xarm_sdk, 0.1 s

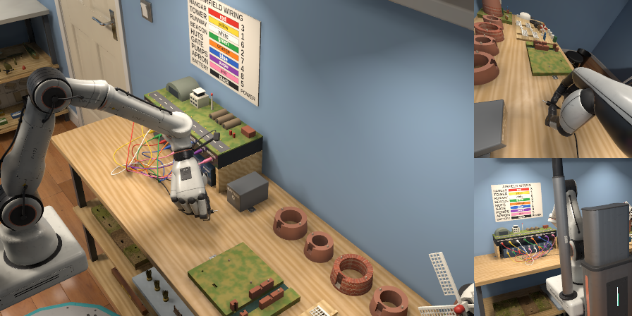R 553 -191 38, 22 -16 -96, -58 -81 0, 0, tips 24 52 154, 26 78 157, 9 64 89, -14 61 79, -31 60 72. Base. Camera -134 -1266 1181, 48 65 -59, 80 -60 0
arm.set_servo_cartesian([553.4, -191.0, 37.7, 179.7, -16.0, -35.6])
arm.set_gripper_position(0)
arm.move_thumb(24.3, 52.3, 154.1)
arm.move_index(26.1, 77.9, 156.5)
arm.move_middle(9.1, 63.9, 89.1)
arm.move_ring(-14.2, 61.0, 79.2)
arm.move_little(-31.3, 59.6, 71.9)
base.move(0.0, 0.0, 0.0)

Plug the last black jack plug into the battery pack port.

arm.set_servo_cartesian([561.3, -187.1, 41.6, 180.0, -17.6, -26.7])
arm.move_thumb(25.4, 60.3, 150.7)
arm.move_index(27.6, 69.9, 152.4)
arm.move_middle(9.1, 64.0, 89.1)
arm.move_ring(-14.9, 60.7, 79.4)
arm.move_little(-30.7, 59.6, 71.9)
base.move(0.2, 0.2, 0.0)
